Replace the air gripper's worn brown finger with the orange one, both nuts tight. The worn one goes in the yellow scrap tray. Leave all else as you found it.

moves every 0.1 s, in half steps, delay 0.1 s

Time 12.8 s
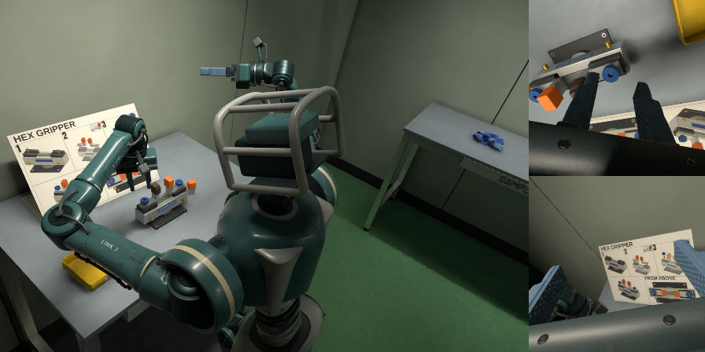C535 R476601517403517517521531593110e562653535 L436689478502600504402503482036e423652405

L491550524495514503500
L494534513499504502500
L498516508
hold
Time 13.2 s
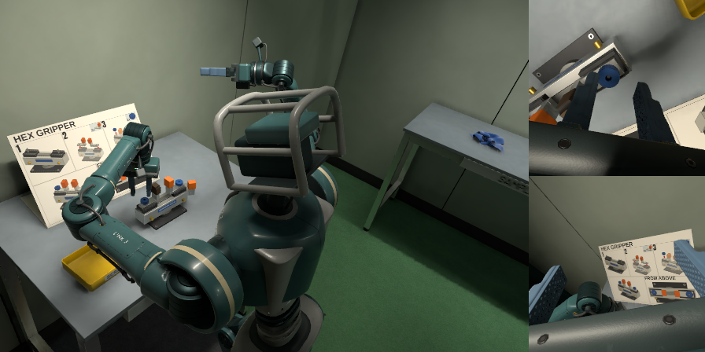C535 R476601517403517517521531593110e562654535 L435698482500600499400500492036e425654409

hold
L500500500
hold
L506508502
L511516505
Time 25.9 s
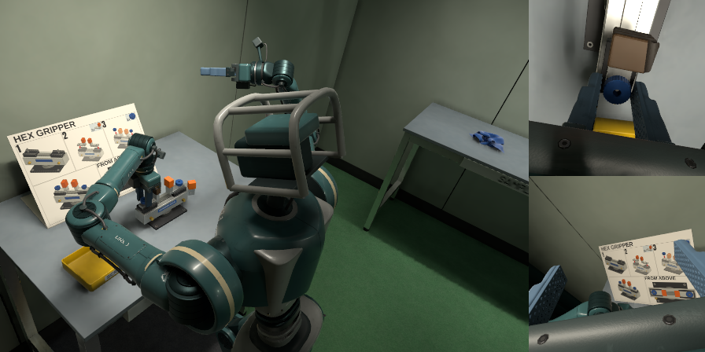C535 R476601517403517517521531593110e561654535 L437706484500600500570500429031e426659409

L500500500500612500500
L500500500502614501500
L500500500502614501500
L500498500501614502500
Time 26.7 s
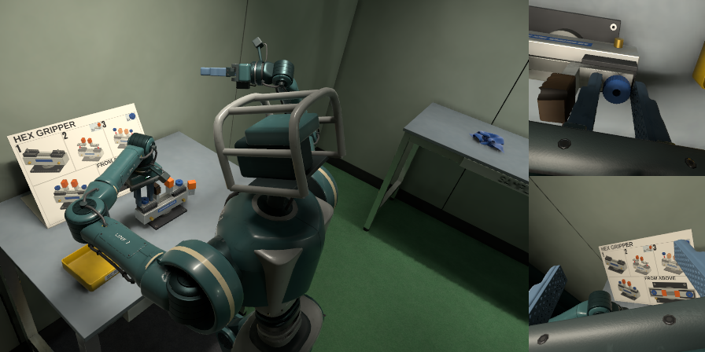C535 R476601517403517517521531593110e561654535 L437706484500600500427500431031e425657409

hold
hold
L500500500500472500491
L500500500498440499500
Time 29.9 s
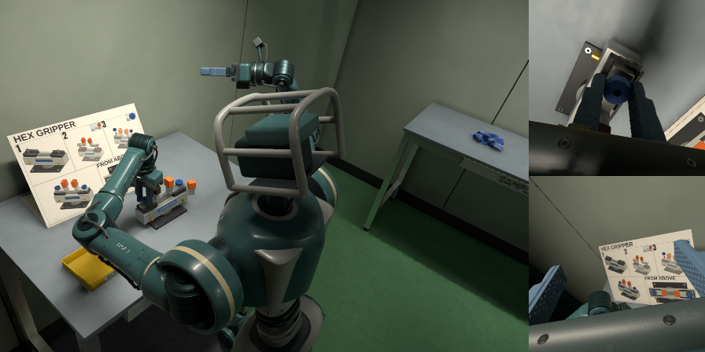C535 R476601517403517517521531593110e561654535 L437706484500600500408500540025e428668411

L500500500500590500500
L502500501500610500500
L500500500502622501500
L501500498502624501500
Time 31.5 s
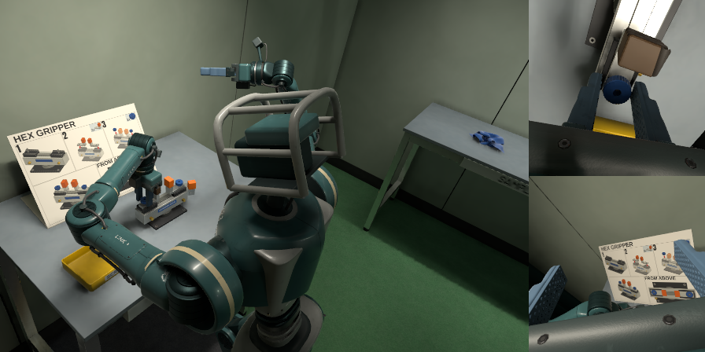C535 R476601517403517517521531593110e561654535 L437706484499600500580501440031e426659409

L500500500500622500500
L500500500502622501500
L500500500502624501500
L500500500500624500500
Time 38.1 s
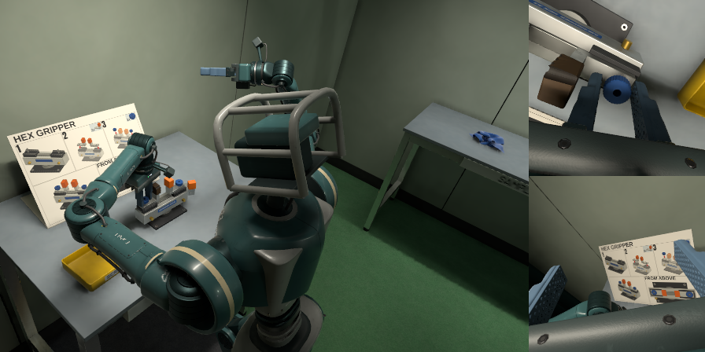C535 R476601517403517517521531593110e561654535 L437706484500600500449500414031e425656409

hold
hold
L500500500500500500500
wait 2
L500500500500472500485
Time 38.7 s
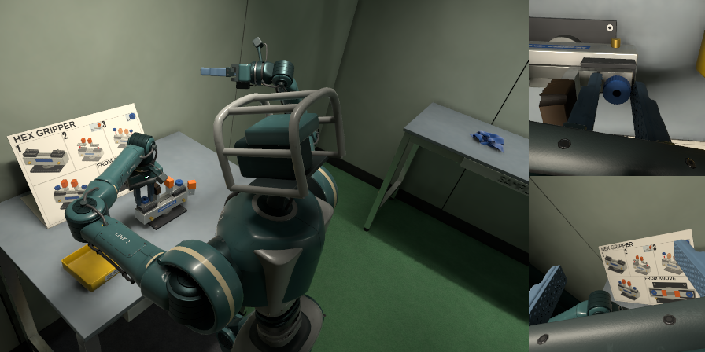C535 R476601517403517517521531593110e561654535 L437706484500600500424500435031e425656409

L500500500500442500500e500506500
L500500500500410500500
L500498500498390499500
L500498500499378498500
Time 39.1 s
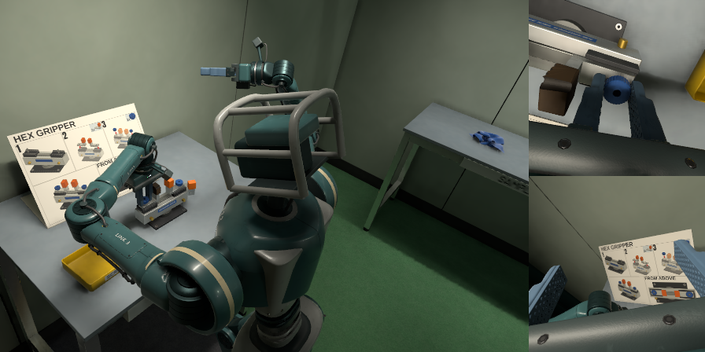C535 R476601517403517517521531593110e561654535 L437706484500600500454500411025e425657409

L500498500501376498500
L500498500500376500500e501510498
L500498500498376499500
L500498500499378498500
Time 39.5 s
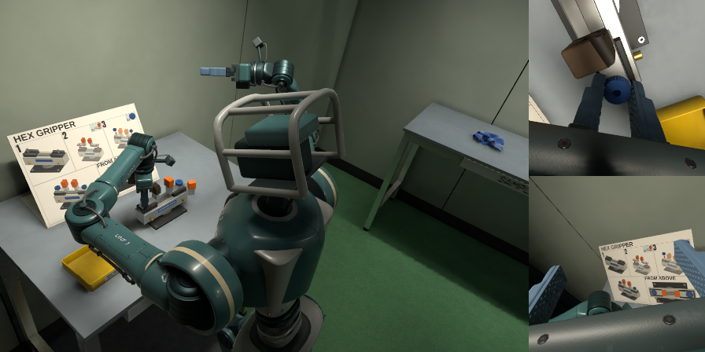C535 R476601517403517517521531593110e561654535 L437706484500600500550500413025e426659410

L500498500499378498500
L500498500498376499500
L500498500498374499500
L500498500498376499500
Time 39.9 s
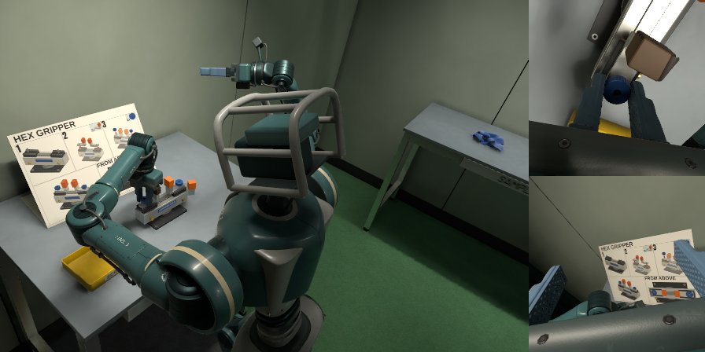C535 R476601517403517517521531593110e561654535 L437706484500600500596500473025e426659410

L500498500499376498500e503514503
L500498500499378498500
L500496500500378500500
L500496500500376500500
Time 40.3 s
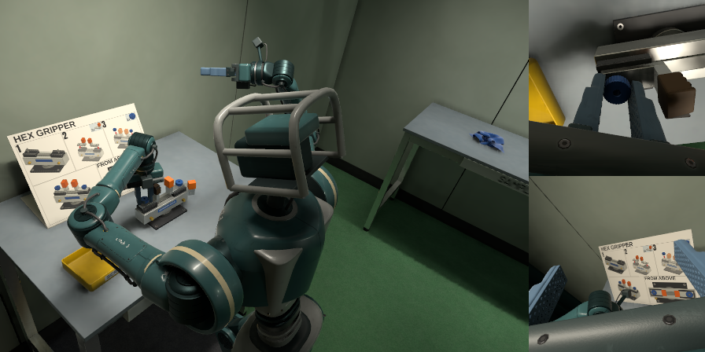C535 R476601517403517517521531593110e561654535 L437706484500600500574500567025e427662410

L500496500499376498500
L500496500499376498500
L498496499498378499500
L498496499498376499500
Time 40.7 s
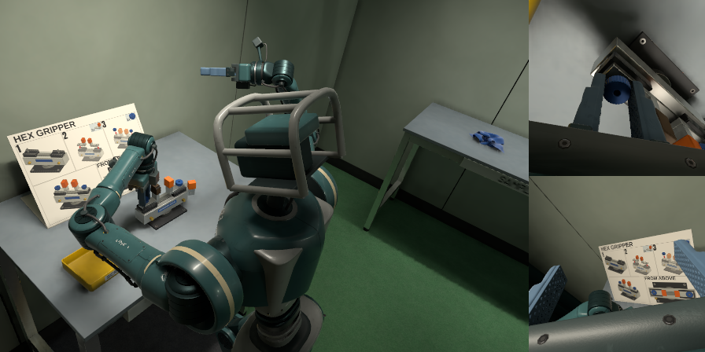C535 R476601517403517517521531593110e561654535 L437705484500600500505500600025e427663410

L498496499498376499500e507516506
L500500500498376499500
L500502500500386500500
L500502500500428500500
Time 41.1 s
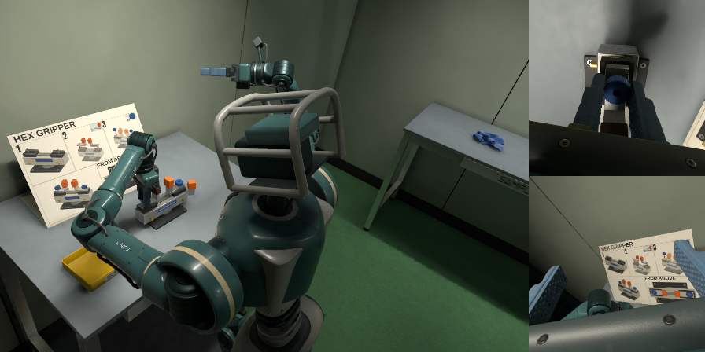C535 R476601517403517517521531593110e561654535 L437705484500600500425500566025e428666411

L500500500500472500500
hold
hold
R495516494499500496460 L501482498500506500500
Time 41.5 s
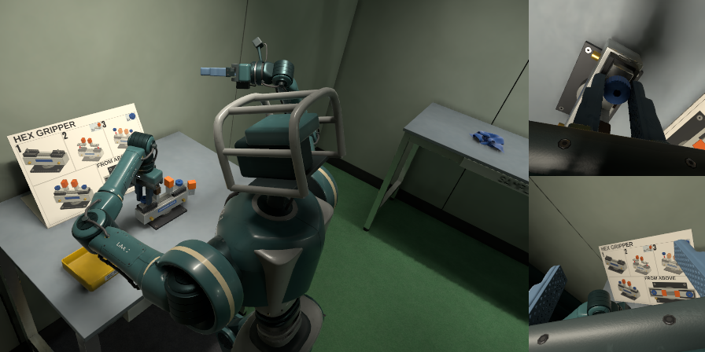C535 R476601517403517517521531593110e561654535 L437705484500600500408500538025e428667411

R489536487498502487460 L501462498500514500500
R478566475496504476460 L497440489502524501500e487456494
R469590462495506467460 L491426474503530505500e473432471
R465608457494508463460 L479424442505530510500
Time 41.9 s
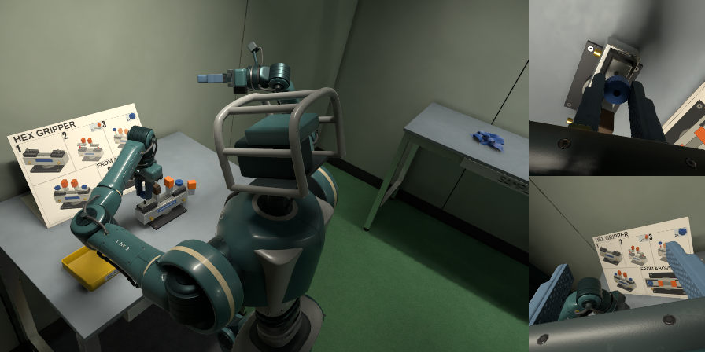C535 R474608514405526518525531592091e560654535 L437698483500600500412500547025e427662411

R464616452495510459460 L469432412506528514500e448414406
R464618452496510457464 L464442394506524514500e449418381
R464618452494512457500 L462442387506522516500e461428374
R466618453495512459500e432490489 L464448388506524516500e474452374
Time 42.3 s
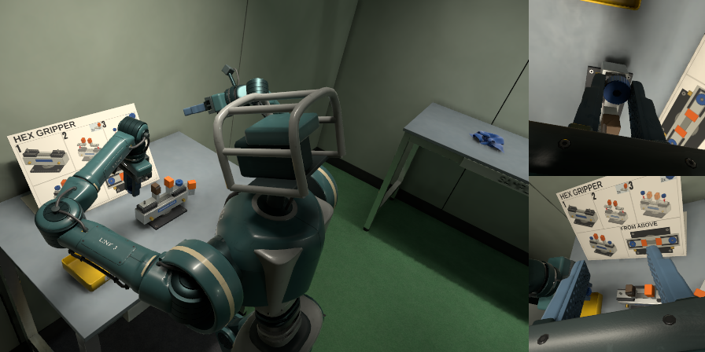C535 R466632505418553522540525588055e548653535 L430683467490599506424489564025e417646393

R468616453495512459500e441476487 L462446387505524518500e483470377
R468616451496512457500e440466483 L462446385505522520500
R468614453498512458500e433472479 L462444387505522520500
R468614460498512462500e436474475 L461444389503522520500
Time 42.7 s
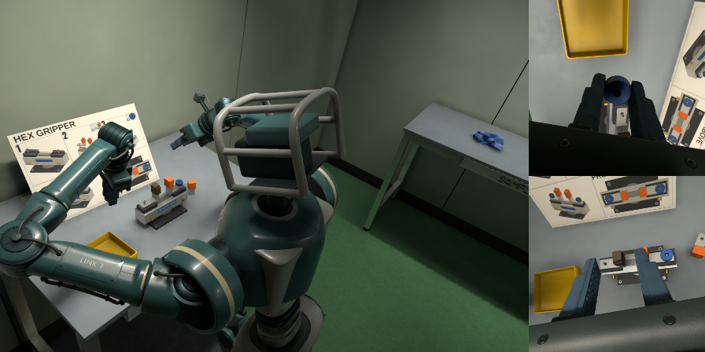C535 R458657495440575526554514583037e534649532 L422672444479597514438476574025e413639367

R468612468497510466500e439496474 L463446391503522520500
R469598485498506477500e450522477 L467452403501518519500
R471582498499504487500 L473460421501514517500
R481554507499502496500 L482472447501510511500
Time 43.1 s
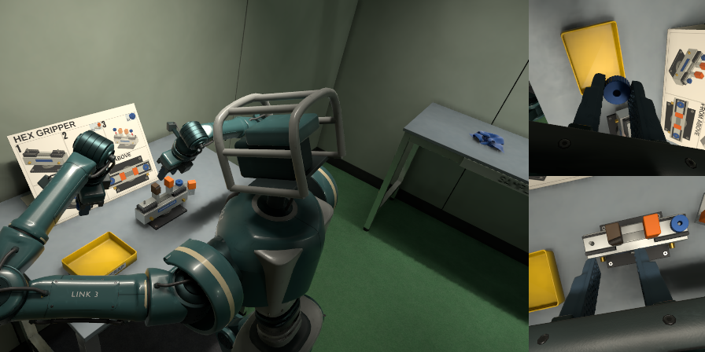C535 R451680488462588529561501579037e521649527 L415661421468593520454467582025e416639342

R490534507 L489484468500506506500
R494514507 L494492484499504504500
hold
R500500500
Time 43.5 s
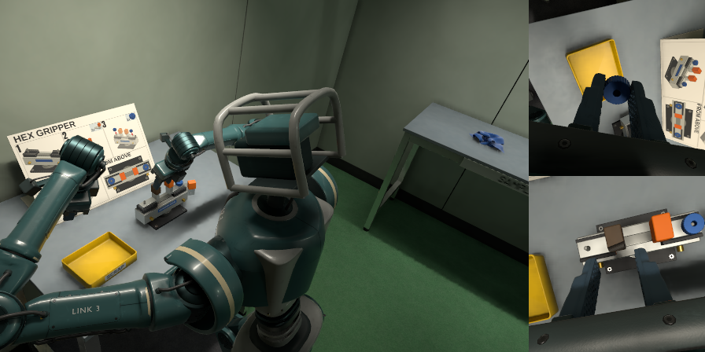C535 R448688490464589529562500578037e520653526 L412657413464591522461464584025e419639334

hold
R498502501
R490510507
R482522513
R478538519
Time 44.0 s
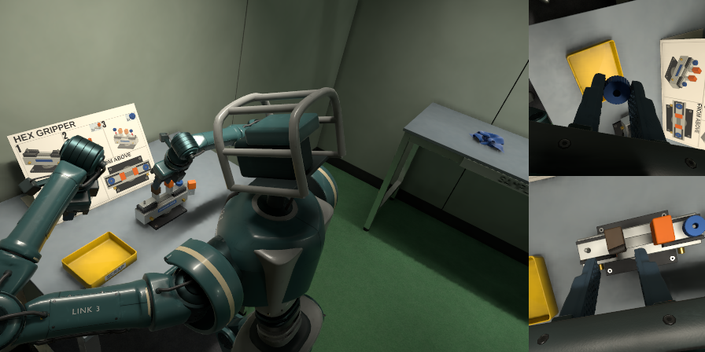C535 R447689490464589529562500578037e520653526 L412656413464591522461464585025e419639334

R476548518
R481542515
R487530509
R494514505500498500500
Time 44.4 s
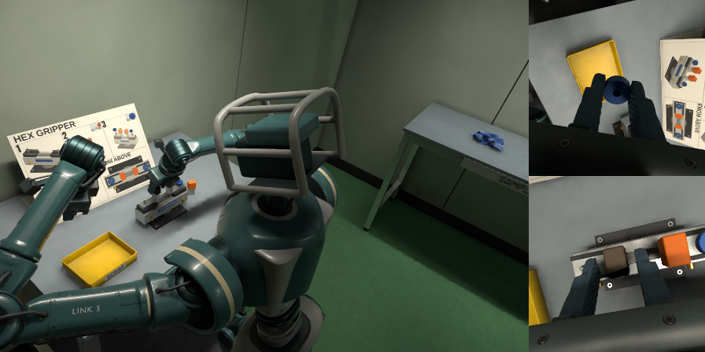C535 R442698494464589529562500578037e520658526 L412656413464591522461464585025e419639334

hold
hold
hold
R500500500500500500474
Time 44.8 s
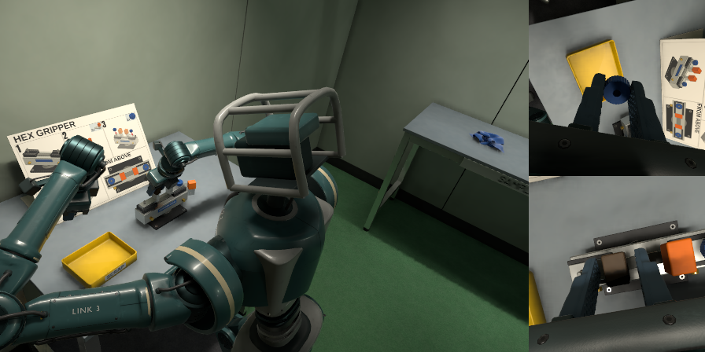C535 R442700495464589528561500579037e520659526 L412656413464591522461464585025e419639334

hold
hold
hold
hold
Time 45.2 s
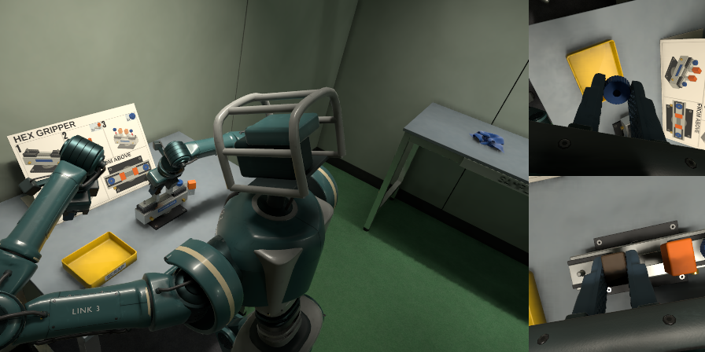C535 R442700495464589528561500579020e520659526 L412656413464591522461464585025e419639334

hold
R500496500
R500484500
R498468499
R499450498
R495440490500496500500
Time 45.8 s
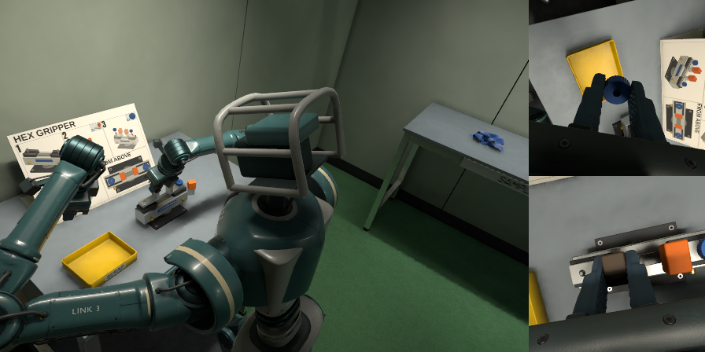C535 R442696495464589528561500579020e520657526 L412656413464591522461464585025e419639334

R478454460499482498500
R458478428497468495500
R444508405497458495500
R439526393499452498500
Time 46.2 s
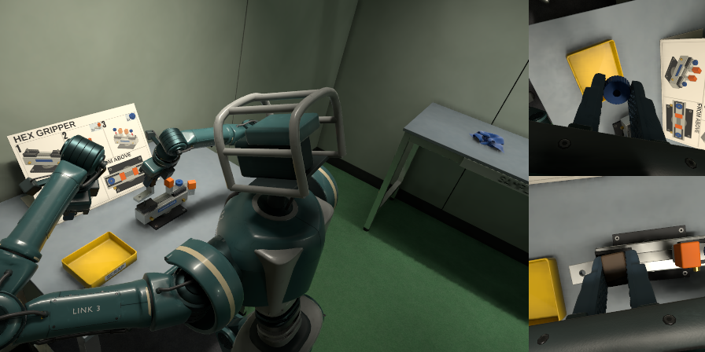C535 R437688487462590523552500586020e514653522 L412656413464591522461464585025e419639334

R440534391498450499500
R440534391497450503500 L500500500
R439534393498450506500
R442534398498452506500
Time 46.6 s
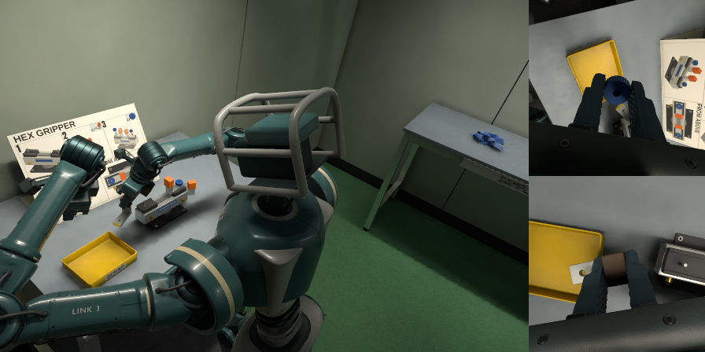C535 R424694464458591508519500598020e500656512 L412656413464591522461464585025e419639334

R453538411498460506500
R463538433500470506500
R479534465501484504500
R493528488499494502500
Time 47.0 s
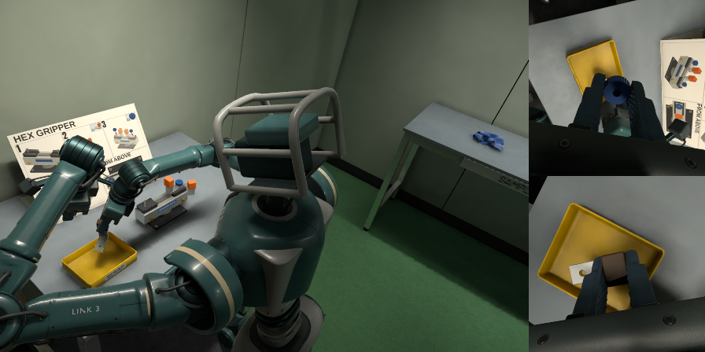C535 R414701446455589495490500599020e492661501 L412656413464591522461464585025e419639334

R501516498
hold
hold
R500518500
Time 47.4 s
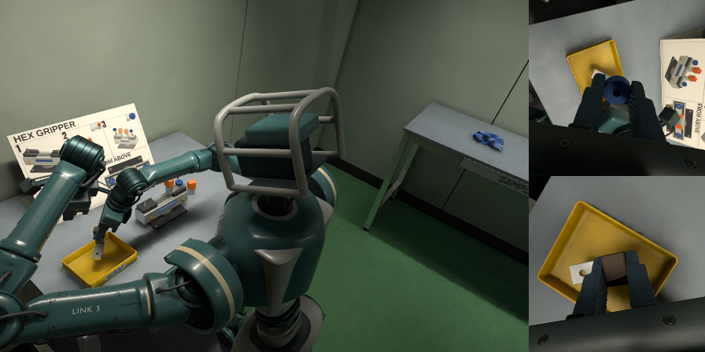C535 R413705444454589494487500599020e492663500 L412656413464591522461464585025e419639334

R500536500
R500552500501500498500
R500558500
R500548500
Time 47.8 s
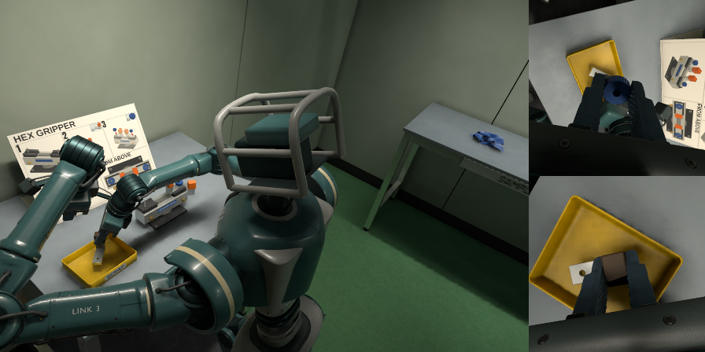C535 R413712444455589494487500599020e492666499 L412656413464591522461464585025e419639334

R500530500
R500510500
hold
hold
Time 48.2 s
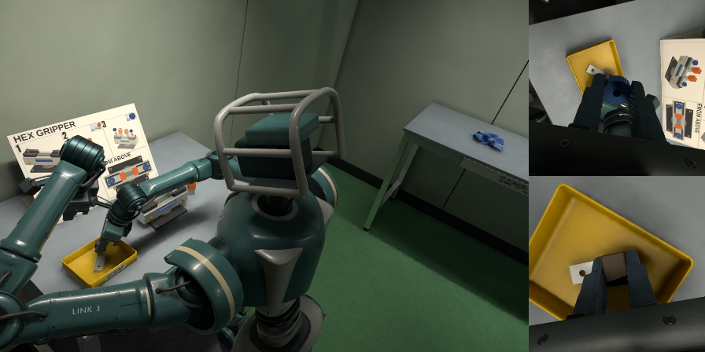C535 R412718444454589494487500599020e492669499 L412656413464591522461464585025e419639334

R502506501501500498523
hold
hold
hold
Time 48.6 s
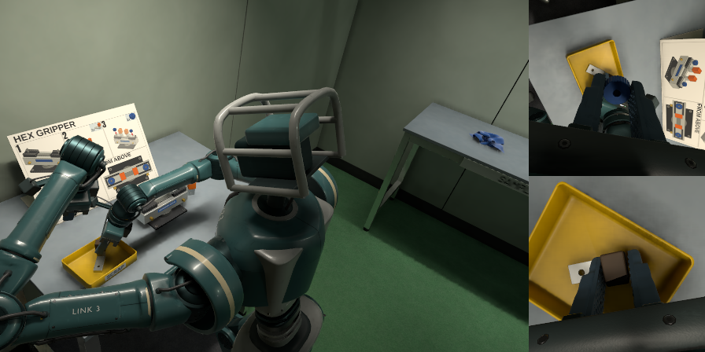C535 R413719444455589495487499599028e492669499 L412656413464591522461464585025e419639334

R500498500
hold
R504492501
R512478501
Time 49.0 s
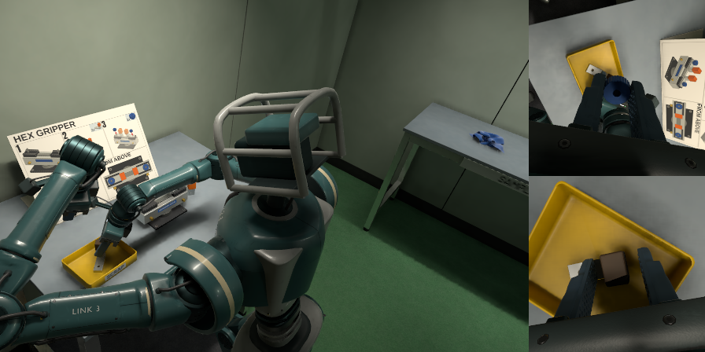C535 R413719444455589494487500599043e492669499 L412656413464591522461464585025e419639334

R523456507
R534432512e512458531 L500500500
R543422531501498496500
R550422558503494490500
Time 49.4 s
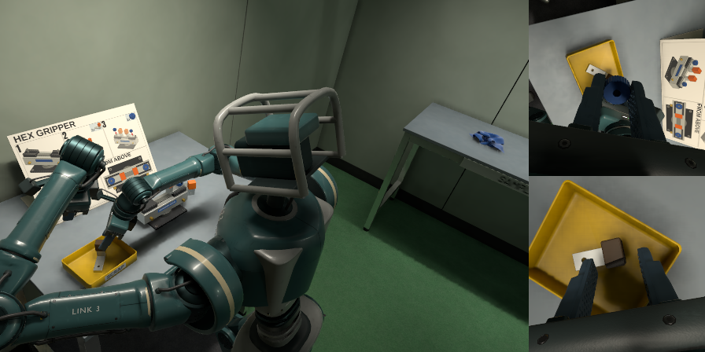C535 R417710446455589494487500599043e494665503 L412657413464591522461464585025e419639334

R554426580506492487500
R556432595506490485500
R558444604507490483500
R560458611506490481500
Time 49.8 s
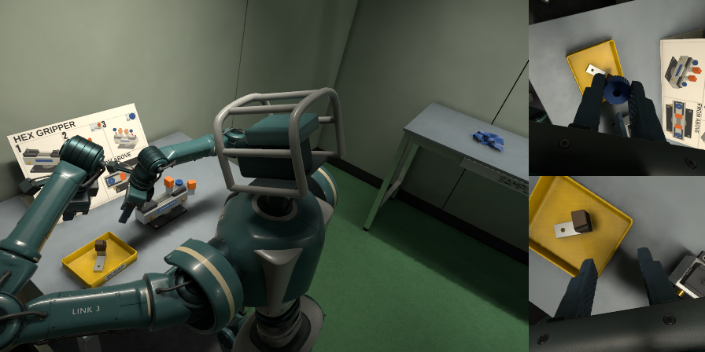C535 R428694461462592495482498598043e503655514 L412657413464591522461464585025e419640334

R562470611506490481500
R564480616506488481500
R566490619506488479500
R566498619506488479500
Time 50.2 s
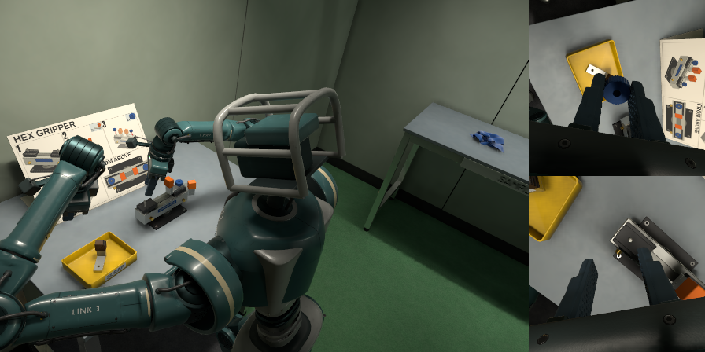C535 R442687484474597497474497597043e518651525 L412657413464591522461464585025e419640334

R564506616506488481500
R563518614506488481500
R562534611504490480500
R559548606503490482500
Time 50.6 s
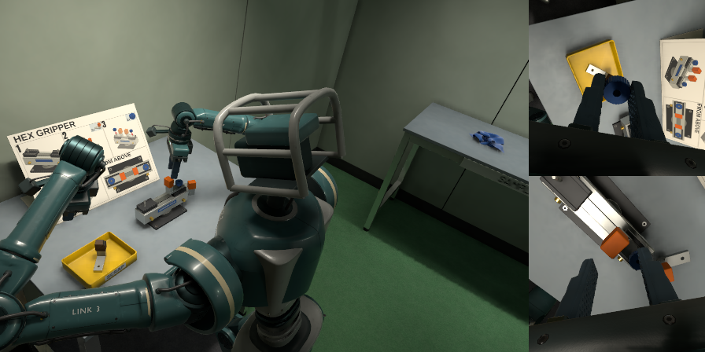C535 R455688508488599499465497594043e532651531 L412656413464591522461464585025e419640334

R551558592502492484500
R537562567503494488500
R522558540502496494500
R512544518501498498500
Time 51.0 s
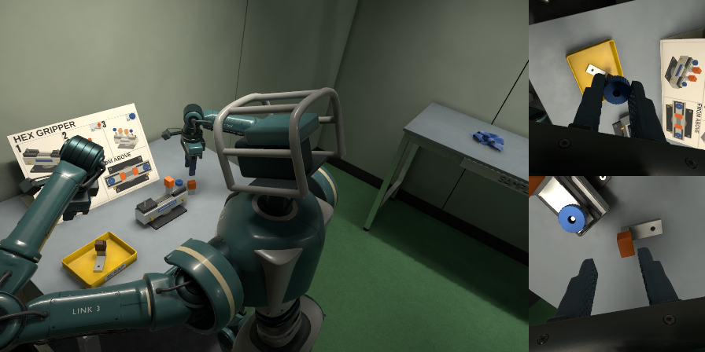C535 R467701528500600500459500591043e542656534 L412656413464591522461464585025e419640334

R503526505
R500510500
hold
hold
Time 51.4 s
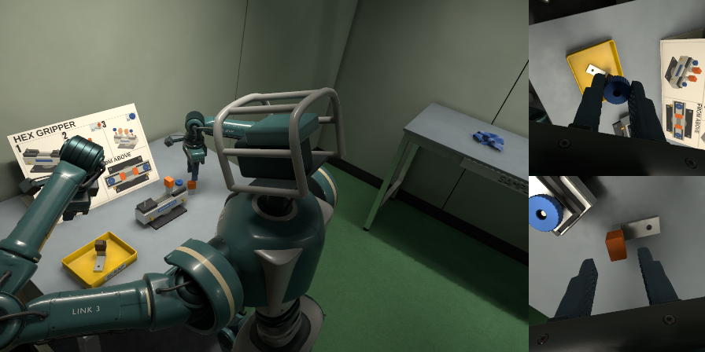C535 R468706530500600500459500591043e542658534 L412657413464591522461464585025e419639334

hold
R498516499
R498532499
R501550498
R500554500
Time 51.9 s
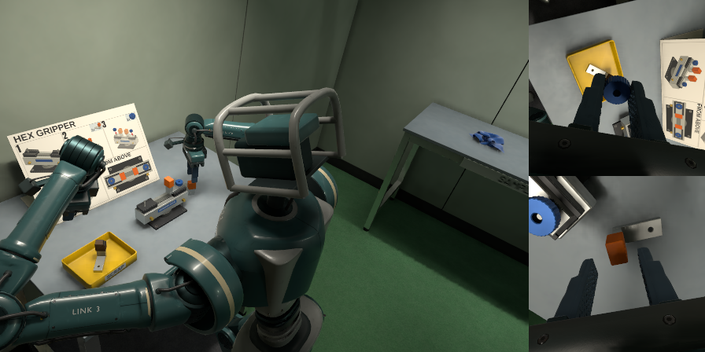C535 R468709529501600500459500591043e542659534 L412657413464591522461464585025e419639334

R500546500
R500532500
R498516499
hold
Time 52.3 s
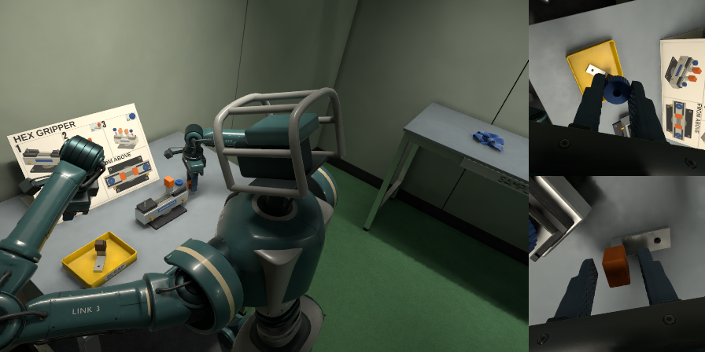C535 R467719530500600500459500591043e542663533 L412657413464591522461464585025e419639334

hold
hold
R502500499500500500468
hold
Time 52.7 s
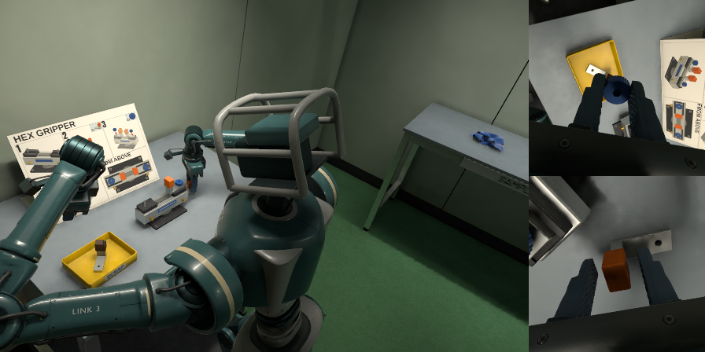C535 R467720529500600500459500591042e542663533 L412657413464591522461464585025e419639334

R500502500
hold
hold
hold
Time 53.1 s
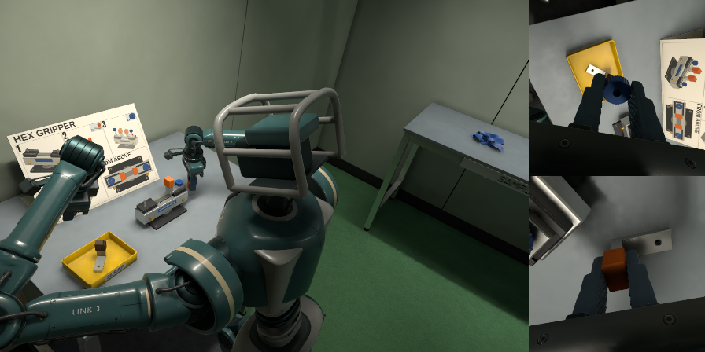C535 R467720529500600500459500591020e542663533 L412656413464591522461464585025e419639334

R500492500
R500476500500498500500
R499448498500494500500
R494418492500486500500
R486394483500470500500e484454499
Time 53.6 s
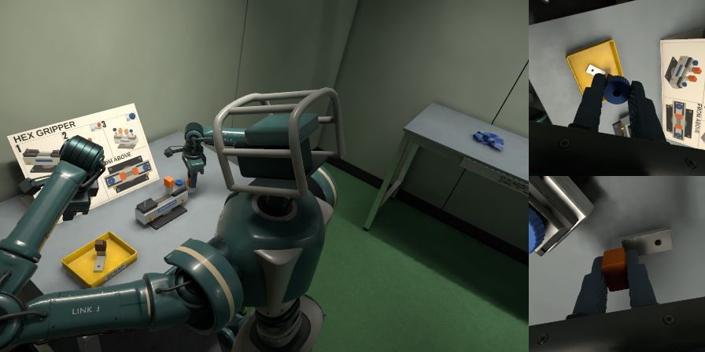C535 R467715529500600500457500590020e542661534 L412657413464591522461464585025e419640334

R477384471500452500500e470446496
R470382458500432500500
R464386450500416500500e449442483
R460400443500404500500e450432477
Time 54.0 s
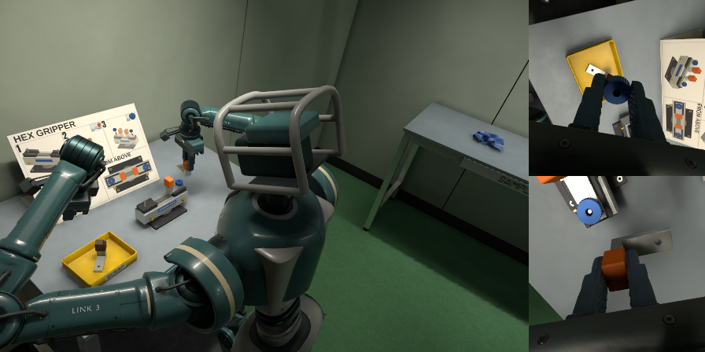C535 R462688522500600500424500565020e534648532 L412657413464591522461464585025e419639334

R458420438500396500500e452428472
R455440433500390500500e447446468
R453464430500388500500e447458466
R453502432498388499500e449480469
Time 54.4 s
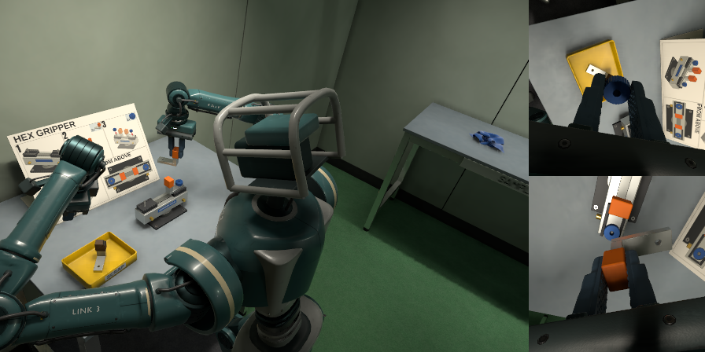C535 R454673510500600501400500505020e525638527 L412656413464591522461464585025e419640334

R454544435498390499500
R462576443500406500500
R474582459499432502500
R486568477499460502500
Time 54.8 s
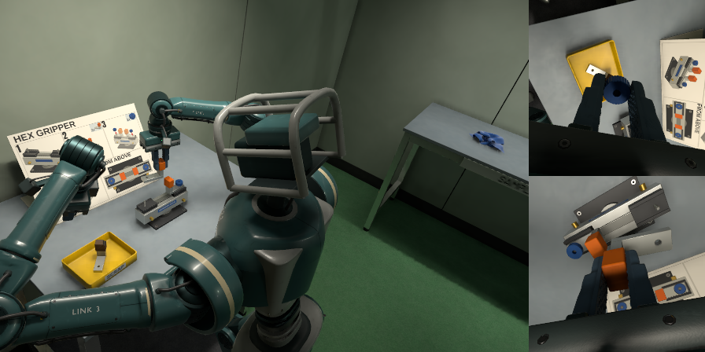C535 R445680497500600501425501434020e515638521 L412657413464591522461464585025e419639334

R495548490499484502500
R499526498
R500510500500500500500
hold
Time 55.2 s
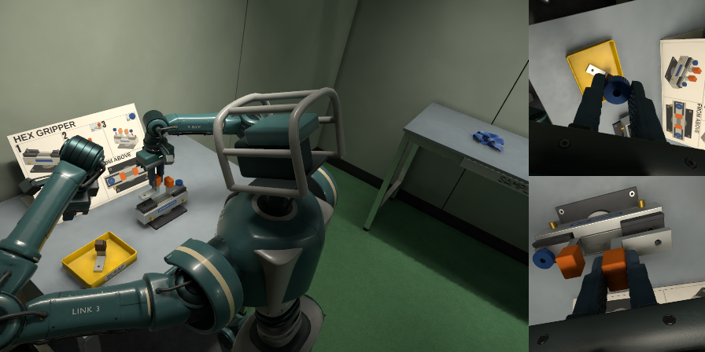C535 R443691494499600501438500422020e513644521 L412657413464591522461464585025e419639334

R500500500
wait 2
R501502498
R499506498
R498510499
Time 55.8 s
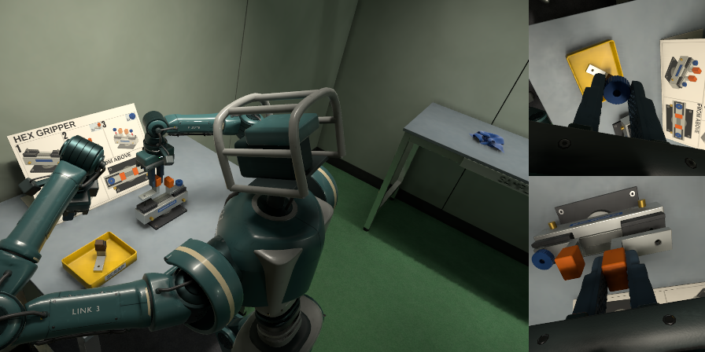C535 R443692494499600501438500422020e513645521 L412657413464591522461464585025e419639334

R500512500
R500512500
R500510500
R500510500
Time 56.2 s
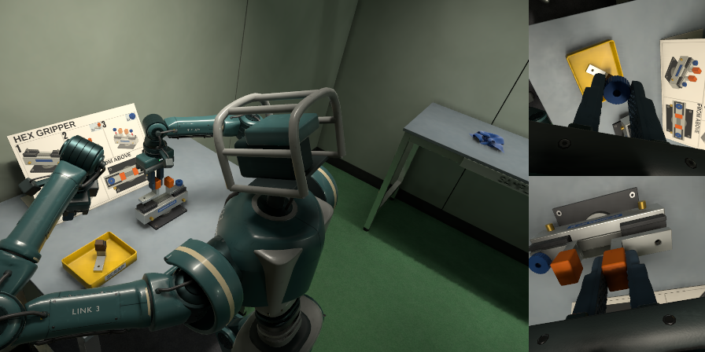C535 R443694494499600501438500422020e513646521 L412657413464591522461464585025e419639334

R500510500
R500512500
R500512500
R500510500
